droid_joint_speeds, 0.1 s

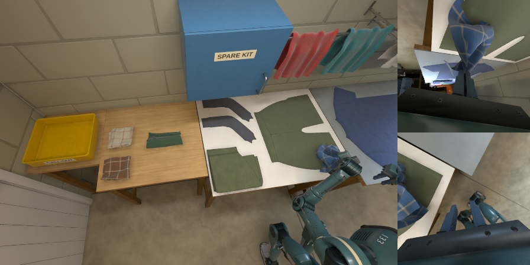R joints 131 59 -121 124 -70 84 -76, 365 -241 153, 1 0 -100, -71 -70 -1, 30. L joints 44 -9 -32 104 29 -95 158, 491 -105 163, 43 -61 -66, 90 35 27, 2. Torso joints 323. Base. Camera 193 757 1080, 49 -5 -87, -7 -100 2

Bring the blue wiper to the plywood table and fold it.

[0.00, 0.00, 0.00, 0.00, 0.00, 0.00, 0.00, 0.72, 0.60, -0.05, 0.09, -0.25, 0.34, -0.46, -0.39, 1.00, 0.000, 0.000, 0.000, 0.00]
